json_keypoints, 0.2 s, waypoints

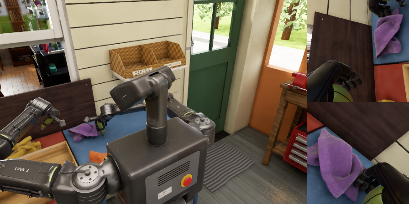R 601 9 826, 9 0 -100, 100 0 9, 36, tips 15 21 124, 21 72 126, 4 72 125, -12 73 122, -28 74 110. L 602 265 967, 43 40 -81, -68 74 0, 38, tips 15 -20 124, 21 -73 125, 4 -73 125, -12 -74 122, -28 -76 109. Base. Camera -412 290 1536, 75 -48 -46, -55 -84 -2
{"right": {"points": [590.0, 9.2, 945.1, 573.2, 9.1, 823.1, 628.6, 8.8, 828.2], "thumb": [14.7, 21.5, 124.3], "index": [21.1, 72.2, 125.6], "middle": [4.0, 72.0, 125.4], "ring": [-12.2, 73.0, 121.9], "little": [-27.8, 74.2, 109.5]}, "left": {"points": [550.5, 217.7, 1064.9, 582.4, 286.4, 967.4, 621.5, 243.9, 967.4], "thumb": [15.2, -20.4, 124.4], "index": [20.7, -73.2, 125.4], "middle": [3.9, -73.2, 125.1], "ring": [-12.2, -74.1, 121.8], "little": [-27.8, -75.5, 109.2]}, "base": [0.0, 0.0, 0.000]}

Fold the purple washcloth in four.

{"right": {"points": [590.5, 8.8, 940.9, 573.5, 8.7, 818.9, 629.2, 8.4, 824.0], "thumb": [14.8, 21.2, 124.3], "index": [21.1, 72.3, 125.6], "middle": [4.1, 72.1, 125.4], "little": [-27.7, 74.4, 109.5]}, "left": {"points": [550.6, 217.7, 1065.0, 582.3, 286.4, 967.4, 621.5, 243.9, 967.4], "thumb": [15.3, -20.2, 124.4], "ring": [-12.1, -74.1, 121.8], "little": [-27.8, -75.7, 109.2]}}
